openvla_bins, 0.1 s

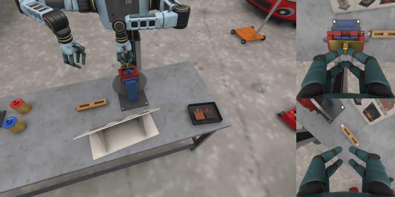R -366 -184 740, -1 57 82, -41 75 -53, 15, tips 18 -16 131, 19 16 131, -19 15 131, -19 -15 131. L -130 -219 836, 3 61 79, -96 23 -14, 5, tips 18 10 130, 19 -11 130, -19 -5 130, -19 4 130. Base. Camera 883, 1 -56 -83

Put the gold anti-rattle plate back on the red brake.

128 128 128 128 128 128 35 128 128 128 128 128 128 128 128 128 128 128 128 128 129 130 128 128 128 0 128 128 128 128 128 128 128 128 128 128 128 128 128 128 128
